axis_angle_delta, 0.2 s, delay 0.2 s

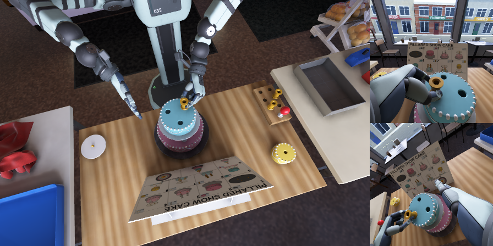R 553 -167 313, 17 92 -34, 74 -35 -57, 25, tips 46 87 63, 22 121 81, 3 129 86, -15 122 82. L 587 -43 233, 28 -71 -64, -94 -34 -3, 9, tips 13 -24 104, 13 -52 105, 6 -37 54, -8 -36 48. Base. Camera 912 -107 799, -40 6 -91, 27 96 -5

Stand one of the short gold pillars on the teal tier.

right position: 0.0 0.0 0.0; gripper: 2.4; thumb: 0.0 0.0 0.0; index: 0.0 -0.1 0.0; middle: 0.0 0.0 0.0; ring: 0.0 -0.1 0.1
left position: 0.0 0.0 -0.1; rotation: 0.44 0.89 -0.15 0.1; gripper: 1.2; thumb: 0.0 0.2 0.0; index: 0.0 -0.3 0.0; middle: 0.0 0.0 0.0; ring: 0.0 0.1 0.0
base: 0.0 0.0 0.0
